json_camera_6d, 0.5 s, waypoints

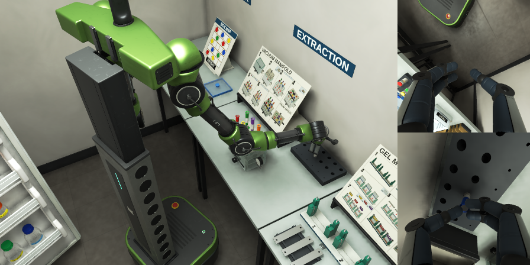R 576 82 1655, 14 62 77, -57 69 -45, 4, tips 0 -10 128, 12 11 130, -12 11 130. L -407 -200 1938, 20 72 67, -94 -5 34, 22, tips 0 20 146, 12 -19 146, -12 -18 146. Base. Camera 2148, -7 -70 -71
{"right": {"position": [0.576, 0.082, 1.655], "rotation": [0.811, 0.373, -0.451, -0.567, 0.690, -0.449], "gripper": 0.004, "thumb": [0.000, -0.010, 0.128], "index": [0.012, 0.011, 0.130], "middle": [-0.012, 0.011, 0.130]}, "left": {"position": [-0.407, -0.200, 1.938], "rotation": [-0.277, 0.697, -0.662, -0.939, -0.051, 0.339], "gripper": 0.022, "thumb": [0.000, 0.020, 0.146], "index": [0.012, -0.019, 0.146], "middle": [-0.012, -0.018, 0.146]}, "base": [0.000, 0.000, 0.000]}

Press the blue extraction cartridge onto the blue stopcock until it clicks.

{"right": {"position": [0.510, 0.042, 1.598], "rotation": [0.867, 0.314, -0.388, -0.483, 0.724, -0.493], "gripper": 0.000, "thumb": [0.000, -0.005, 0.126], "index": [0.012, 0.008, 0.129], "middle": [-0.012, 0.007, 0.128]}, "left": {"position": [-0.406, -0.200, 1.938], "rotation": [-0.276, 0.697, -0.662, -0.939, -0.051, 0.339], "gripper": 0.022, "thumb": [0.000, 0.020, 0.146], "index": [0.012, -0.019, 0.146], "middle": [-0.012, -0.019, 0.146]}, "base": [0.000, 0.000, 0.000]}
